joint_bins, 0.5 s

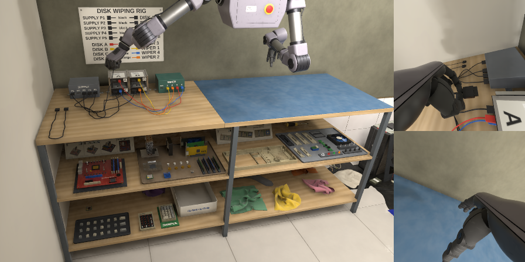R joints -27 6 134 -9 -73 24, 321 -320 187, 0 0 -100, 94 -34 0, 96, tips 15 -12 123, 26 105 124, 5 106 125, -16 106 122, -40 102 103. L joints -19 57 97 20 -90 132, 313 669 186, 16 8 -98, 47 -88 1, 0, tips 16 -38 109, 21 -50 110, 5 -45 63, -12 -43 56, -28 -40 51. Torso joints 664. Base. Camera -1477 660 736, 85 -24 -47, -25 -97 3

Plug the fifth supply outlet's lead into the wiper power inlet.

128 128 128 128 128 128 255 128 128 128 128 128 128 128 128 128 128 128 128 128 128 128 114 95 190 83 98 111 0 128 128 128 128 128 128 128 128 128 128 128 128 128 128 128 128 128 128 128
